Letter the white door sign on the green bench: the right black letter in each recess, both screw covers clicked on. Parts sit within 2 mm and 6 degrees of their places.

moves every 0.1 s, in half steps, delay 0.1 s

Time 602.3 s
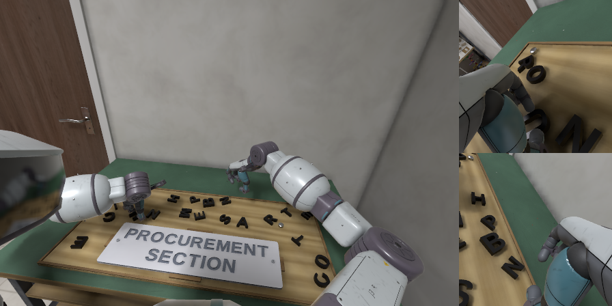C527 R516641444500600500442500582028t524525633i525592635m508554593e592604329 L407665421500600500577500436019t525470634i526416635m509446590e327609347

Lm500500496
Lt500494498m500500496
hold
L500500500m500500496
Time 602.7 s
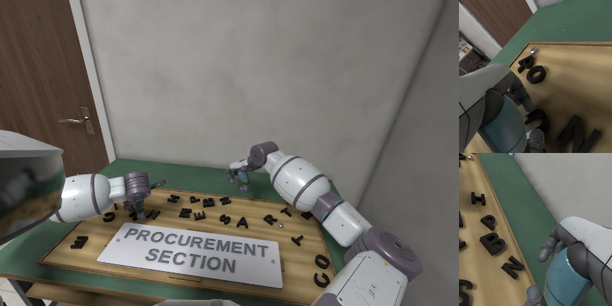C527 R516641444500600500442500582028t524525633i525592635m508554593e592604329 L407665421500600500577500436019t524470634i525416636m509446585e327609347

L500488500
L500474500500502500500m500500497
L507468498500510500500m500499498
L517470490500524500500
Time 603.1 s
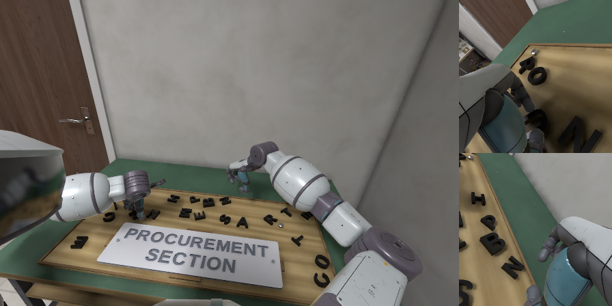C527 R516641444500600500442500582028t524525633i525592635m508554593e592604329 L407662421500600500576500435019t524470634i525416636m509446581e327608347

L535480481500544500500m500498498
L549488475500560500500
L556492471500570500500e470482483
L559492469499574498500e468478480
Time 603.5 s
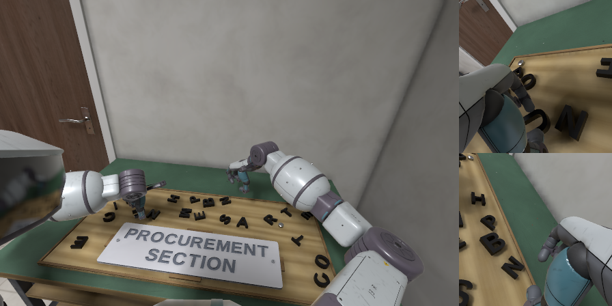C527 R516641444500600500442500582028t524525633i525592635m508554593e592604329 L415658417499600500550501413020t524470634i525416636m509444578e322604345

L559494469499576498500e469482478
L560494467499576498500e472486481
L558498467499576498500e475484484
L559498469499576496500
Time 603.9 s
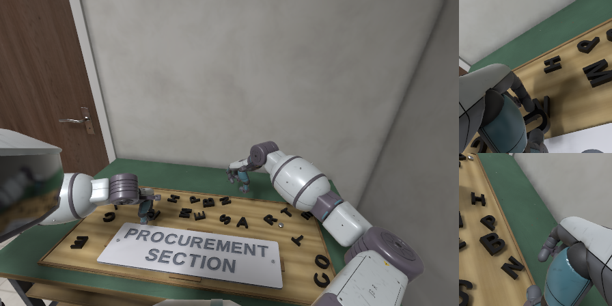C527 R516641444500600500442500582028t524525633i525592635m508554593e592604329 L426657411498600500504500400020t524470634i525416636m509444578e319602342

L561496470499576496500
L560500467499576498500
L559502469499576498500e500482506
L559502469499574496500e509480513
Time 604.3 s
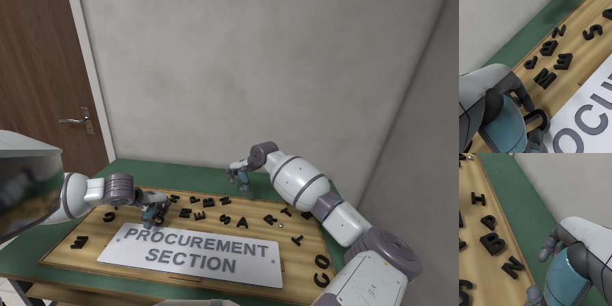C527 R516641444500600500442500582028t524525633i525592635m508554593e592604329 L440657403498600500445499416020t524470634i525416636m509444578e317598342

L561502470499574496500e517482520
L561506470499576498500
L561506470499576498500
L561508470499574498500
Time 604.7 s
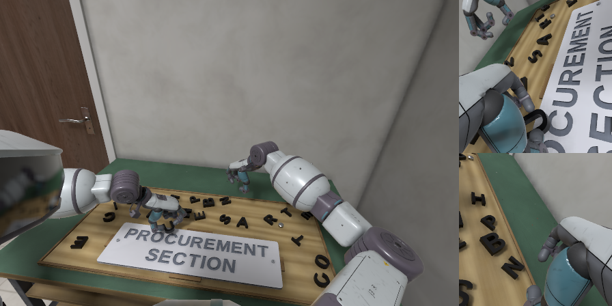C527 R516641444500600500442500582028t524525633i525592635m508554593e592604329 L451657397499600501413499451020t524470634i525416636m509444578e320595346

L556508471498570499500
L551506475498562499500
L539504482496546499500
L524504488498528499500
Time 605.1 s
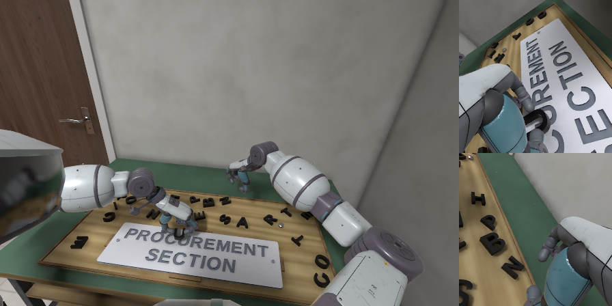C527 R516641444500600500442500582028t524525633i525592635m508554593e592604329 L463659391500600501400500504020t524470634i525416636m509444578e333598354

L510510495498514499500e514504508
L503516497
hold
hold
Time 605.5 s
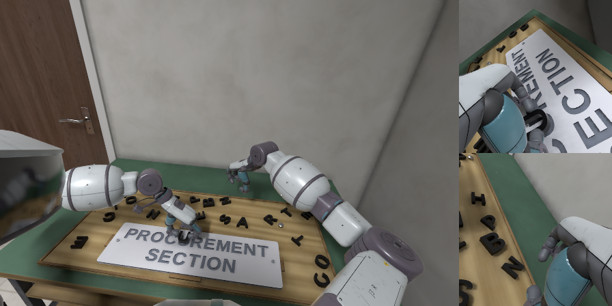C527 R516641444500600500442500582028t524525633i525592635m508554593e592604329 L465661389500600500401500513020t524470634i525416636m509444578e335599355

L499500502
hold
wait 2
L501500498
L501502496
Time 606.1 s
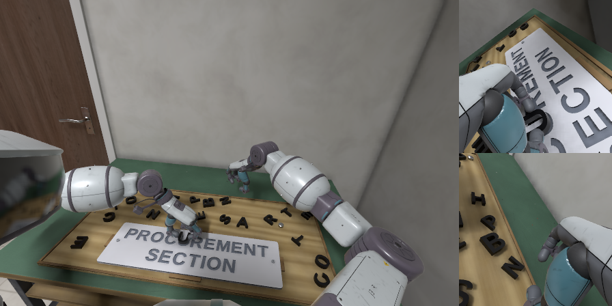C527 R516641444500600500442500582028t524525633i525592635m508554593e592604329 L465661389500600500401500513020t524470634i525416636m509444578e335599355

L501506496
L501510498
L500514500
L500514500
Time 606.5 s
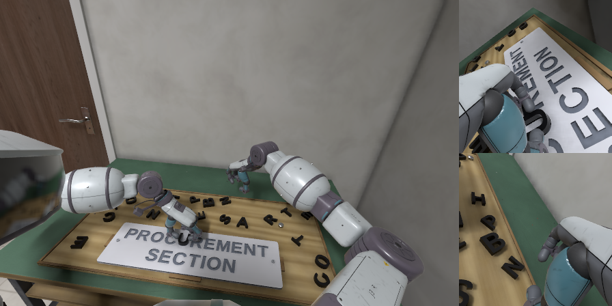C527 R516641444500600500442500582028t524525633i525592635m508554593e592604329 L465663389500600500401500513020t524470634i525416636m509444578e335600355

L500510500
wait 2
L498502499t500496498i501505498
L498500499t500499499i500502499
L500498500t500501500i500499500
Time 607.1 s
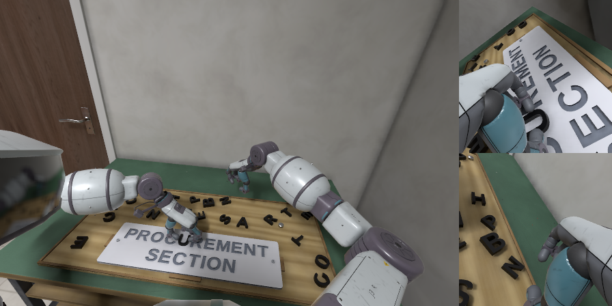C527 R516641444500600500442500582028t524525633i525592635m508554593e592604329 L465664389500600500401500513020t524470634i525415636m509444578e335601355

L500496500
L500486500t500502500i500499500
R498500499 L498478501500498500500t500503500i499496500m500501505
R485504496500496500500 L485476508500494500500t500501500i500497500m500501507
R463508491500492500500 L467480520500488500500m500500507
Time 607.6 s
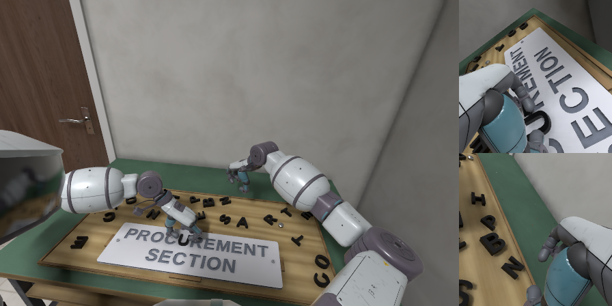C527 R516641444500600500442500582028t524525633i525592635m508554593e592604329 L465662389500600500401500512023t524472634i525414636m509444579e335599355

R430514482500486500500 L439484536500478500500i500500499m500500507e453478474
R405520476500480500500 L415486550500470500500m500500507e440476464
R388524471500476500500 L400484556500466500500m500501506e434478456
R384526470498474499500 L396484555500466500500e435482452
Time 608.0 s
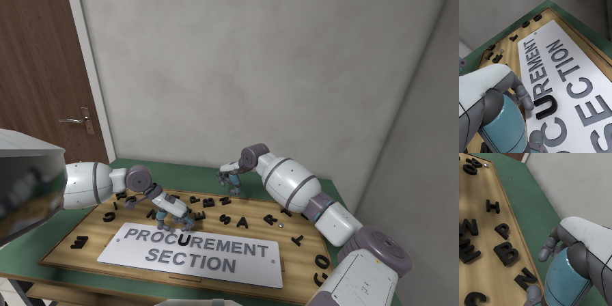C527 R503644440500600501435499576028t524525633i525592635m508554593e589607332 L454658396500600500400500498023t524472634i525412635m509445589e326595350

R386522471500474500500 L400476558502464501500e441478453
R388522471500476500500 L400476558502464501500e446478455
R388526469500476500500 L400478558500464500500e452478457
R386524471500476500500 L397478560500464500500e457478460
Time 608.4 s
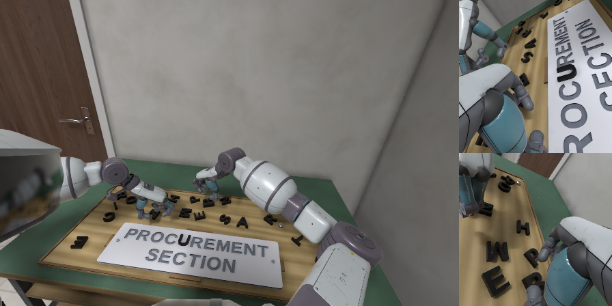C527 R476650433500600500421500561028t524525633i525592635m508554593e576613342 L430653410500600500405500469023t524472634i525412635m509446593e311590338

R386524471500474500500 L397478560499464502500e461480462
R386526471498474501500 L398482558499464502500e466484465
R387520473499476502500 L399478560502464501500e470482468
R388524471500476500500 L400478558502464501500e473484471
